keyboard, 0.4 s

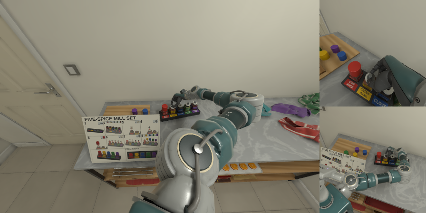R 106 591 611, -44 88 -19, -38 1 93, 9, tips 16 30 124, 16 64 125, 7 45 65, -10 42 58, -22 41 53. Base. Head -70 45. Camera 709, 0 71 71, 100 0 0

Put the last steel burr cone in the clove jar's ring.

> a3 r26 i3 q5 l4 z8 thumb -1 -1 0 middle 0 0 4 ring 0 0 3 little 1 -2 3
